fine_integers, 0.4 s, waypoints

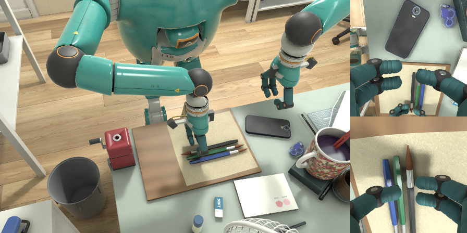R 510 -43 32, 19 0 -98, -98 -2 -19, 16, tips 0 -17 130, 12 16 131, -12 16 131. L 485 178 159, -1 0 -100, 100 2 -1, 16, tips 0 17 129, 12 -16 130, -12 -16 130. Base. Camera 931 -219 767, -59 15 -79, 25 97 0
51005,-4275,3159,-21466,20972,-1973,1635,0,-1747,12971,1151,1596,13095,-1152,1600,13084,48519,17797,15852,-21958,-22345,34,1583,0,1722,12928,1151,-1573,13035,-1152,-1570,13048,0,0,0

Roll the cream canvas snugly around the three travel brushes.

56962,-4891,5206,-22450,21949,44,1603,0,-1741,12973,1152,1648,13092,-1151,1609,13076,58058,7589,10678,-21996,-22380,2,1543,0,1772,12929,1151,-1530,13028,-1152,-1509,13039,0,0,1
